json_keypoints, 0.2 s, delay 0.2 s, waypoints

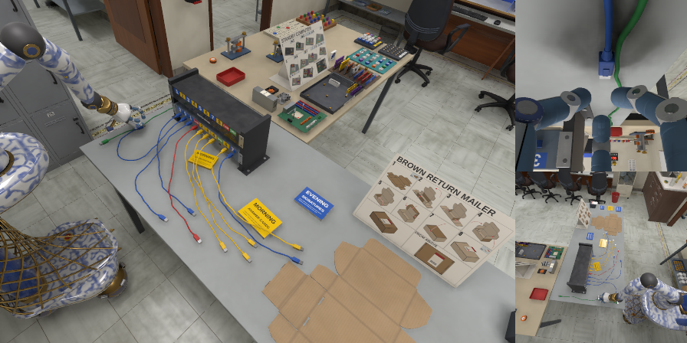R 619 30 48, 65 -1 -76, 39 86 32, 22, tips 0 -19 147, 17 9 147, -16 10 147. Base. Camera 198 -1026 944, 51 39 -77, 68 -73 8
{"arm": {"points": [541.4, 31.5, 139.8, 610.9, 12.2, 41.7, 627.4, 48.4, 55.2], "thumb": [0.0, -19.1, 146.8], "index": [16.8, 9.3, 147.0], "middle": [-16.0, 9.5, 146.6]}, "base": [0.0, 0.0, 0.000]}

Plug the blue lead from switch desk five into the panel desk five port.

{"arm": {"points": [587.3, 22.9, 125.8, 657.1, 4.0, 27.8, 673.2, 39.5, 41.1], "thumb": [0.0, -19.3, 146.7], "index": [17.0, 8.6, 146.1], "middle": [-16.1, 9.3, 146.5]}, "base": [0.0, -0.6, 0.000]}
